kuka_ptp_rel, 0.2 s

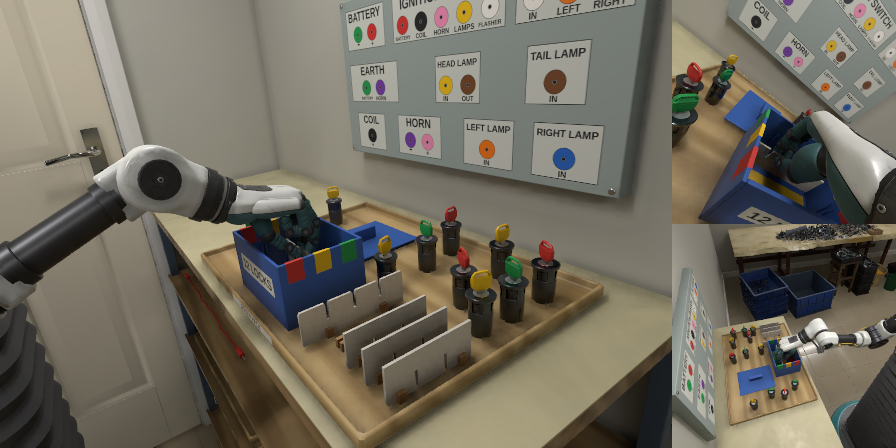R joints 9 16 105 10 -55 7, 548 -320 921, 35 -3 -93, 93 -3 36, 0, tips 15 41 124, 24 53 126, 6 54 126, -10 43 56, -22 42 51. Torso joints 391. Base. Camera 318 -825 1163, 47 81 -35, 84 -54 -11

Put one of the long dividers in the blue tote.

PTP_REL {A1 -0.09, A2 -0.08, A3 -0.24, A4 -0.05, A5 0.33, A6 -0.06}
SET_thumb({thumb_x -3.3, thumb_y -15.3, thumb_z 6.4})
SET_index({index_x 2.5, index_y 10.1, index_z 4.0})
SET_middle({middle_x 0.7, middle_y 8.1, middle_z 3.9})
